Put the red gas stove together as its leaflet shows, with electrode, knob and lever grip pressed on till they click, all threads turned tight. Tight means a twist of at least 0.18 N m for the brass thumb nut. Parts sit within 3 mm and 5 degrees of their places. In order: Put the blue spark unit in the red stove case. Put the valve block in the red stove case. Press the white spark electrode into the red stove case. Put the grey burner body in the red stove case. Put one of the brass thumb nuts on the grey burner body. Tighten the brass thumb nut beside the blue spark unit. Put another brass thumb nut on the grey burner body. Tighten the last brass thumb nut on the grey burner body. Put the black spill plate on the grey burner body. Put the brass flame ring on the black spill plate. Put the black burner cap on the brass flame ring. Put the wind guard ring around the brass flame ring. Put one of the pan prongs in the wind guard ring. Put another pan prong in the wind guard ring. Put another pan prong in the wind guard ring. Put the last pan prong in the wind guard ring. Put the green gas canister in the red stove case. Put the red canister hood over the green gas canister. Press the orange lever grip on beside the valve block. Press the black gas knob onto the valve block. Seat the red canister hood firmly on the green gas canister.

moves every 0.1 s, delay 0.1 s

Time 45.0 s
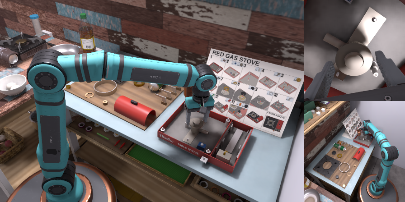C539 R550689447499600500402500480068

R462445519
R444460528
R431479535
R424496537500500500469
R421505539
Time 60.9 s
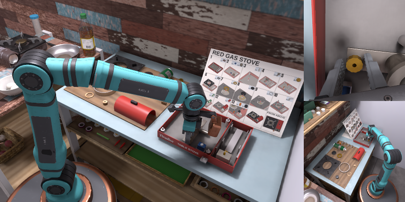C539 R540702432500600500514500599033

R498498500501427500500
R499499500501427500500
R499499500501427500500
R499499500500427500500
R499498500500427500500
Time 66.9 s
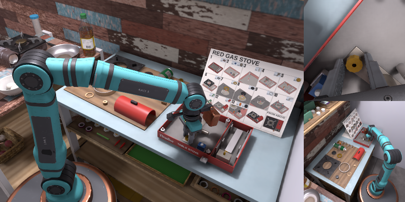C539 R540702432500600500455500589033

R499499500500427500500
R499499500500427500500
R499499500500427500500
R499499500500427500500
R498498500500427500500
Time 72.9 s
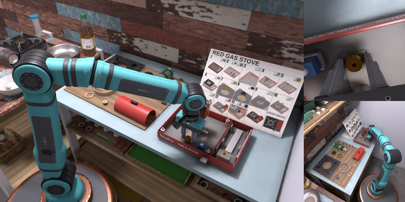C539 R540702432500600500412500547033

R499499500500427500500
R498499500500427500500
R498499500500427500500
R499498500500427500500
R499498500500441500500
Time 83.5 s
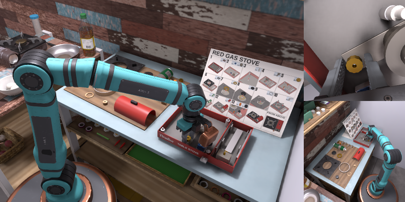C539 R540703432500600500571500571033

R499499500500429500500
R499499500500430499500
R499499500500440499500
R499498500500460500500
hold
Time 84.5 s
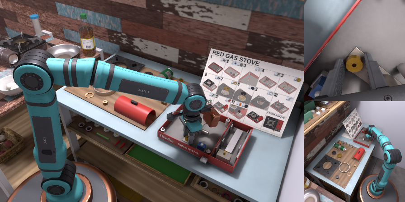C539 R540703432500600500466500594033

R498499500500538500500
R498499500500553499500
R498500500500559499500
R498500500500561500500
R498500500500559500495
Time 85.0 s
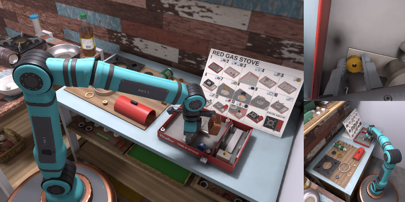C539 R540703432500600500521500598025

R499500500500544500500
hold
hold
hold
hold
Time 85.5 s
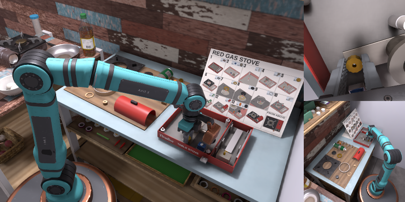C539 R540703432500600500562500578025

hold
R498500500500518500500
R498500500500536500500
R499500500500551500500
R499499500500553500500
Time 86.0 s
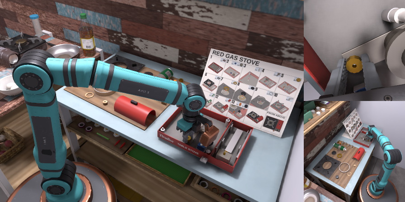C539 R540703432500600500578500562024

R499499499500540500500
hold
hold
hold
hold
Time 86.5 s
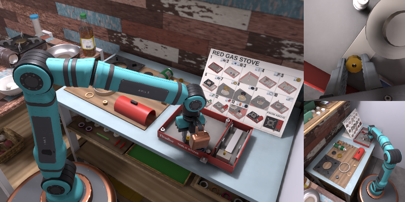C539 R540703431500600500597500525024

hold
R499499500500520500500
R499499500500537500500
R499499500500536500500
R499499500500523500500
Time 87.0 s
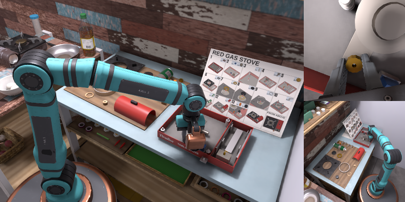C539 R540703431500600500600500503025

hold
hold
hold
hold
R499499500500501500510
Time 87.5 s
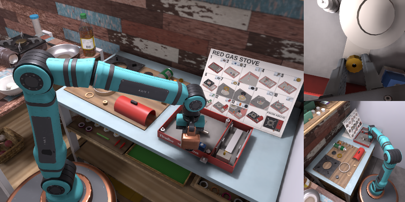C539 R540703431500600500599500490025

R499499500500501500508
hold
hold
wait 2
R498497500
R498488500
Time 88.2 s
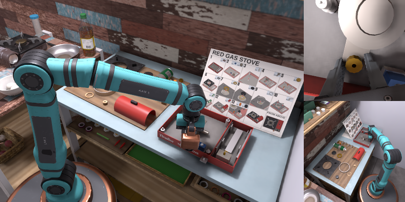C539 R540703431500600500599500489033

R498476501
R498458505
R496445512500499500500
R493444529
R489454548
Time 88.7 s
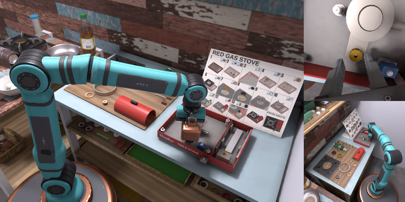C539 R539690434500600500599500489033

R488473565500498500500
R490489576500498500504
R494500581
R498505584501498500500
R502507585501498500500
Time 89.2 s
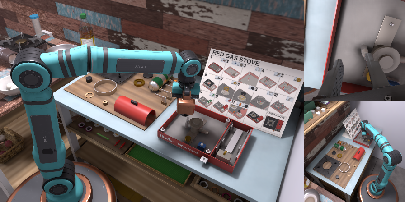C539 R536682460500600499600500491037

R505507585501498500500
R507507585501498500500
R508507585501498500500
R508507585501498500500
R508507585501498500500
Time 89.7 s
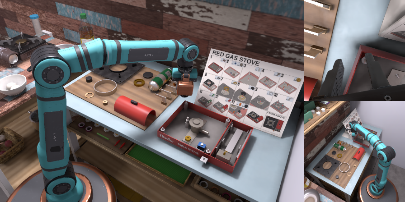C539 R538685494500600499600500494037

R507508585501498500500
R507508585501498500500
R505509583
R504510579501498499500
R502514566
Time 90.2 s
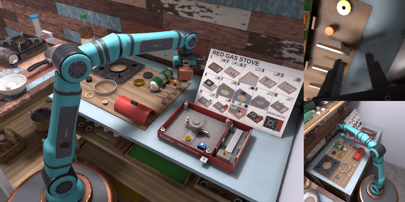C539 R541688527500600499600500496037

R501518551
R500522533501499500500
R500523519
R499517509
hold
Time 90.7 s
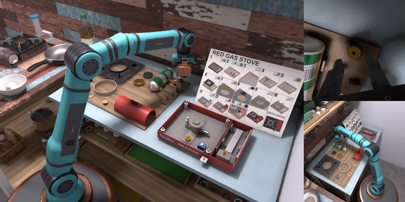C539 R542696544500600500600500498037

R499503501
hold
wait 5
R500499499
hold
hold
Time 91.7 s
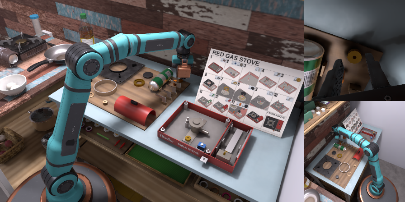C539 R542698545500600500600500498037

hold
hold
R499505500
R499511499
R499517499
R499517499
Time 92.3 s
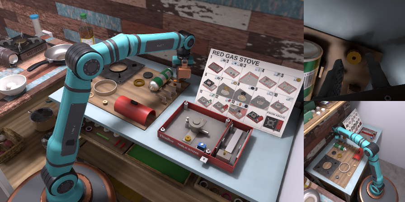C539 R542699545500600500600500498037

R499513500
hold
hold
hold
hold
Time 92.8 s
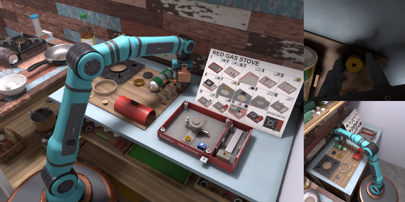C539 R542705545500600500600500498037

R499498500500500500463
hold
hold
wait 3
R499492499
R499481499
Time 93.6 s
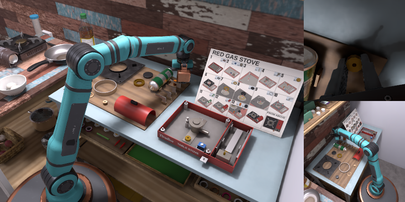C539 R542704545500600500600500498023

R499463497500499500500
R499444493500497500500
R498438479500490500500
R496445458500481500500
R492464438500472500500
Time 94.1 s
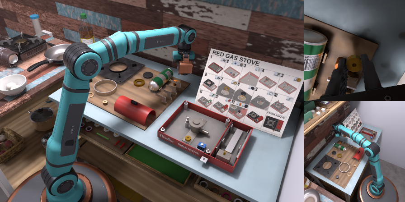C539 R542688541500600500600500504023

R488484424500466500500
R483499418500463500500
R480506415500462499500
R478509414499462499500
R478510413499461499500
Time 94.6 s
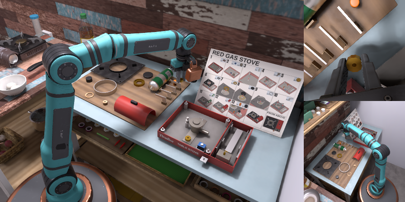C539 R537683511500600501587500549023

R483510414499460499500
R493511414499459500500
R512510419499460500500
R535509429499463500500
R553509443500468500500
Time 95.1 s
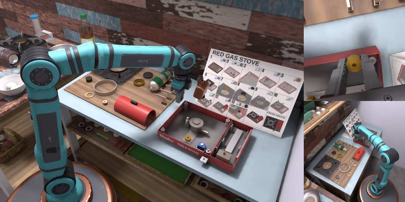C539 R535688477500600501548500587023

R565508457500473500500
R562509469500479499500
R548511479499485499500
R531511488499491499500
R515507494
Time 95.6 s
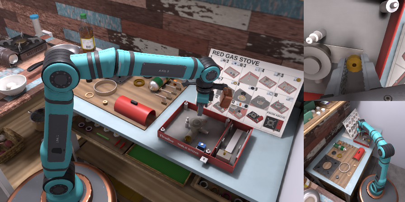C539 R557692462499600500518500598023

R506503498
hold
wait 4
R499498501
hold
hold
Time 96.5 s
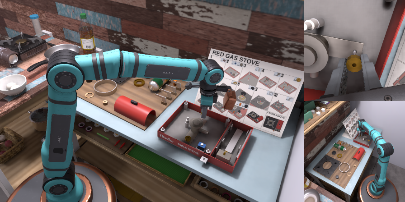C539 R560694461500600500516500599023

hold
R498505500
R498511500
R498516500501500500500
R499517500
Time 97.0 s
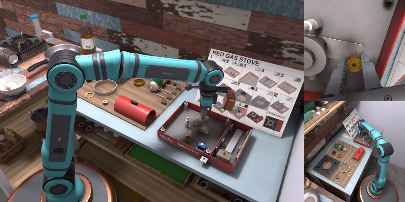C539 R560696462500600500516500599023

R499515500
R499511500500500500500
R499506500
hold
R499501501
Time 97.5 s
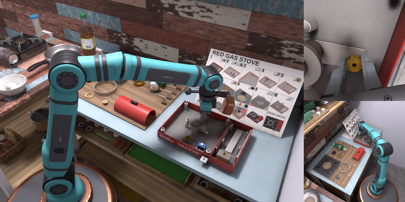C539 R560702462499600500516500599023

hold
hold
R499500500500522500507
R499500500500545500500
R498500500500563500500
R498500500500570500500
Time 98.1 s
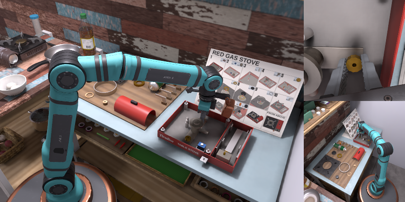C539 R560702462500600501541500591023

R498500500500573501500
R498500500500574501500
R498500500500574501500
R498500500499574501500
R498500501500573501500
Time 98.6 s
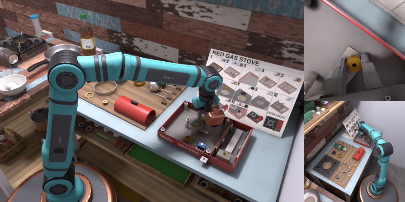C539 R560702461500600501599500515023

R498500501500573501500
R498500501500570501500
R498500501500552501500
R498500501500526501510
R498500501500490501500
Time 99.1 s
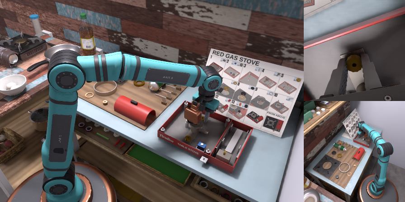C539 R560702461500600500574500432023

R498500500500460501500
R499498500500440500500
R499497500501431500500
R499497500501428499500
R499498500500427499500
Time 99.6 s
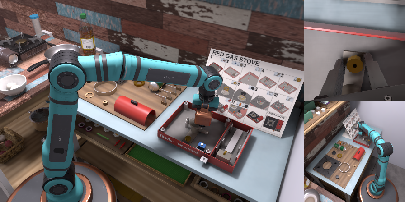C539 R560702462499600500599501486033

R499498500500427499500
R499498500500427499500
R499498500500427499500
R499498500500427499500
R498498500500431499500
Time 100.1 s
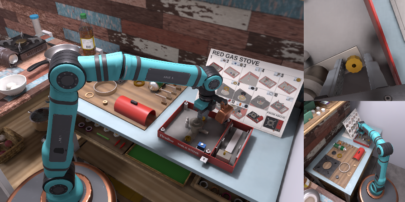C539 R560702462500600500565500576033

R498498500500450500500
R499498500500475500487
R499498500500511500500
R499499500500540500500
R499499500500560500500
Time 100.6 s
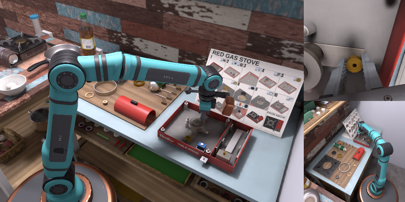C539 R560701462500600500527500596025

R499499500500569500500
R499499500500572500495
R499499500500573500500
R499499500500573500500
R499499500500573500500
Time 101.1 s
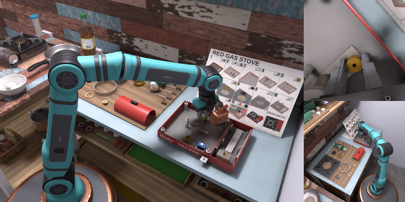C539 R560702462500600500594500534024

R498499500500573500500
R498499500500573500500
R498499500500570500500
R498499500500551500500
R498499500500525500510
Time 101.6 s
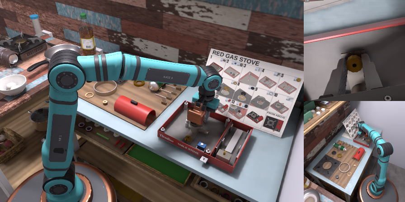C539 R560702462500600500580500440024

R498499500500489500508
R499498500500460500500
R499498500500440500500
R499498500500431500500
R499498500500428500500
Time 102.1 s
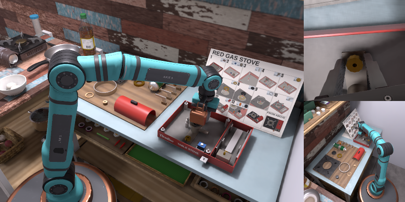C539 R560702462500600500594500466032

R499499500500427500500
R499499500500427500500
R498499500500427499500
R498498500500427499500
R498498500500427499500
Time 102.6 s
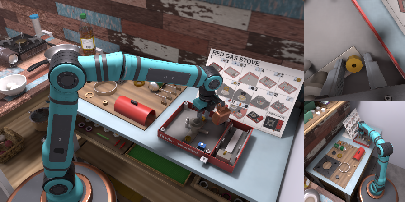C539 R560702462500600500579500562032

R499498500500431499500
R499499500500449500500
R499499500500471500500
hold
hold
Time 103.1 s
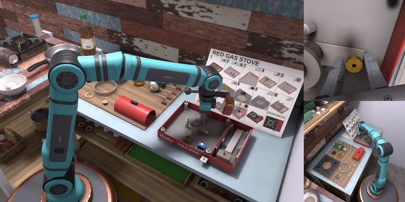C539 R560702462500600500517500599032

hold
hold
R499498499500523500488
R499498499500545500500
R499498500500563500500
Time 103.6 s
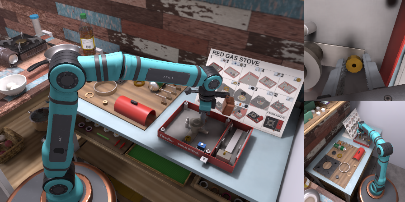C539 R560702462500600500526500597025

R499498500500570500500
R499498500500572500500
R499498500500573500495
R499498500500573500500
R499498500500573500500
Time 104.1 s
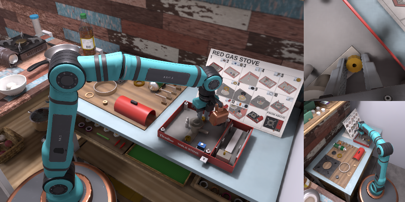C539 R560702462500600500590500543025

R499498500500573500500
R499498500500573500500
R499498500500569500500
R499498500500551500500
R498498500500525500510
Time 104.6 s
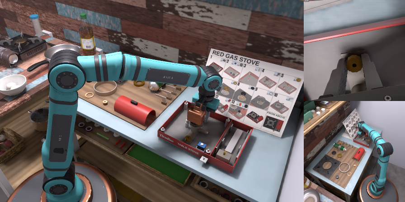C539 R560702462500600500580500440025

R498498500500490500508
R499498500500460500500
R499499500500440500500
R499499500500431500500
R498499500500428500500
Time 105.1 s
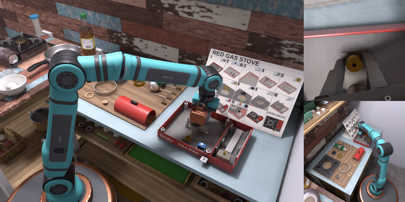C539 R560702462500600500594500466033

R498498500500427499500
R499498500500427499500
R499498500500427499500
R499499500500427499500
R499499500500427500500
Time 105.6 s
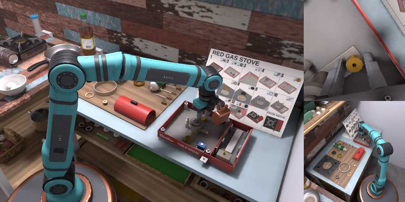C539 R560702462500600500579500561033

R498498500500430500500
R499498500500449500500
R499498500500475499488
R499498500500511499500
R498499500500541500500
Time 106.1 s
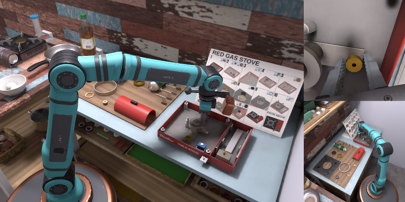C539 R560702462500600500519500598024

R498499500500560500500
R498499500500569500500
R498499500500572500496
R498499500500573500500
R499499500500573500500
